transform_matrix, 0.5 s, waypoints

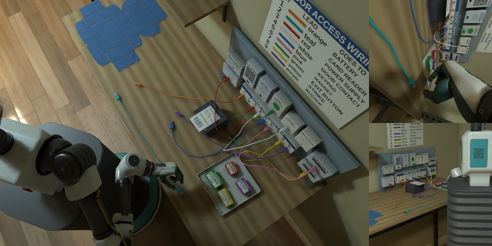R 93 -451 67, -45 -61 -65, 80 -60 0, 13, tips 15 27 124, 15 66 125, 6 43 75, -10 40 66, -21 39 60. Base. Camera -47 -585 1216, 33 15 -93, 31 -95 -5
matrix: 0.386 0.804 -0.453 0.093 0.520 -0.595 -0.613 -0.451 -0.762 0.001 -0.647 0.067; gripper: 0.013; thumb: 0.015 0.027 0.124; index: 0.015 0.066 0.125; middle: 0.006 0.043 0.075; ring: -0.010 0.040 0.066; little: -0.021 0.039 0.060
base: 0.000 0.000 0.000

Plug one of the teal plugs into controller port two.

matrix: 0.383 0.800 -0.462 0.087 0.512 -0.600 -0.614 -0.448 -0.769 -0.001 -0.640 0.038; index: 0.015 0.067 0.125; middle: 0.006 0.043 0.074
